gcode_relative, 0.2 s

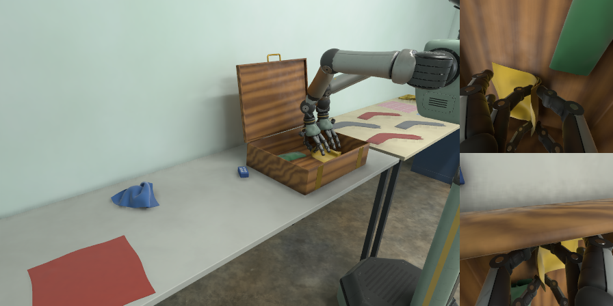R 571 -26 50, -20 1 -98, -98 0 20, 1, tips 0 -7 143, 23 77 146, 0 11 145, -23 78 145. L 568 76 48, -21 -11 -97, 98 -1 -21, 0, tips 0 8 143, 23 -77 145, 0 -10 147, -23 -79 145. Base. Camera -293 1379 684, 70 -59 -41, -64 -77 2

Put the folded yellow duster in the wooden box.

T1 G91 G1 X1.2 Y0.5 Z-0.6 A0.0 B0.0 C0.0 S0.0
T2 G91 G1 X1.3 Y-0.3 Z-0.2 A0.0 B0.0 C0.0 S0.0
